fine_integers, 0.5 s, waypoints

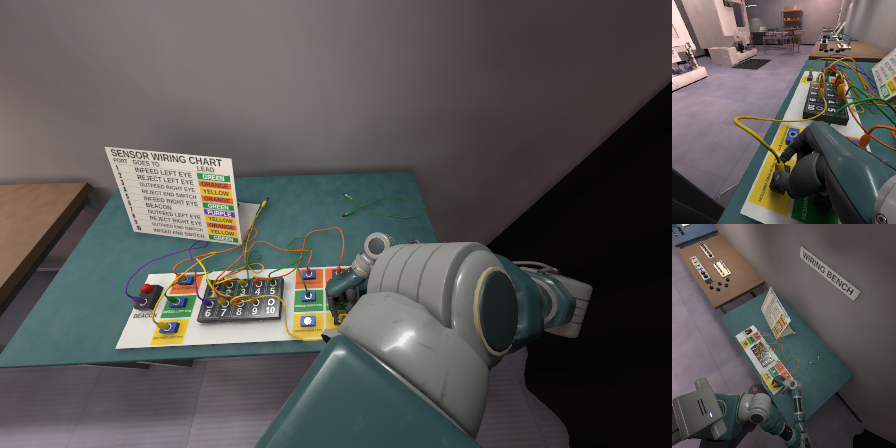R 176 -189 56, -37 48 -79, 78 63 2, 2, tips 15 34 124, 16 56 126, 7 45 63, -10 43 56, -22 42 51. Base. Head -53 55. Camera 92 -62 707, 35 -46 -82, -80 -61 0
17561,-18904,5553,-10809,-22878,-3916,195,1454,3373,12416,1604,5634,12610,659,4503,6281,-1045,4304,5560,-2198,4172,5063,0,0,0,-9192,9570

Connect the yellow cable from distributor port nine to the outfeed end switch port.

17384,-18901,4847,-10842,-22888,-3861,0,1885,6673,10907,2321,2225,10709,655,4454,6271,-1067,4270,5569,-2128,4092,5122,-4,5,0,-9190,9545
